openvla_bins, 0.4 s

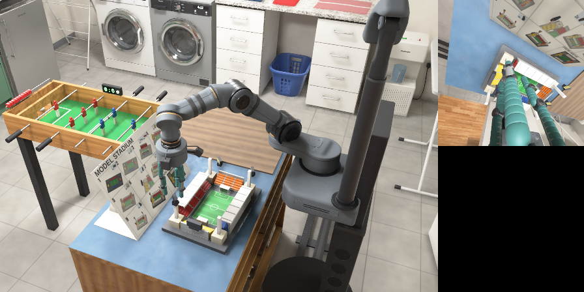R -154 150 1455, -1 80 60, -74 -41 54, 51. Base. Camera 1173, 1 -80 -60

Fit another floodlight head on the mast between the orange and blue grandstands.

174 111 175 128 142 139 108 128 128 128
